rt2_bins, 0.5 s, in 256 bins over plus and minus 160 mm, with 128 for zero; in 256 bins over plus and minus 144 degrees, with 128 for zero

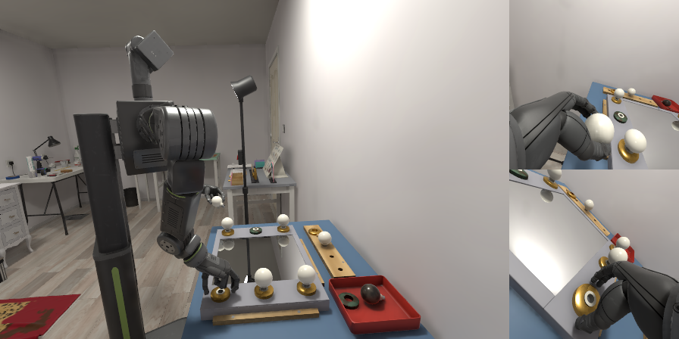R 142 -400 55, -1 0 -100, 93 -36 -1, 59, tips 12 5 105, 20 76 105, 5 77 105, -9 36 47, -18 35 43. L 314 50 147, -1 -82 -58, -100 1 0, 43, tips 12 -10 104, 20 -65 105, 5 -65 105, -8 -36 47, -18 -35 43. Base. Camera -45 -953 506, 48 85 -20, 87 -50 -4

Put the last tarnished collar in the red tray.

0 180 180 164 141 123 132 48 128 126 128 128 129 128 128 129 128 128 128 133 129 127 131 128 128 128 128 128 128 167 128 128 128 128 128 128 128 128 128 128 128 128 128 128 128 128 128 128
